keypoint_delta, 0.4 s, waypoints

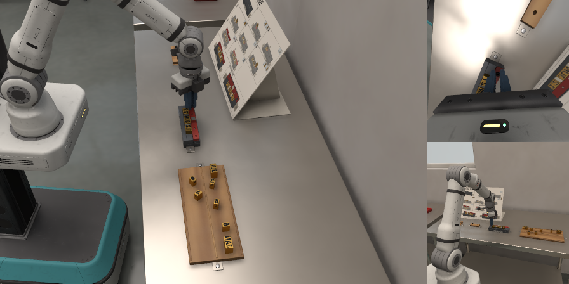R -45 910 1103, 0 100 0, 78 1 63, 9. Base. Camera 955, 2 70 72, 100 -3 0

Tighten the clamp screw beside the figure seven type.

R499500500505500522499500478 B500500500
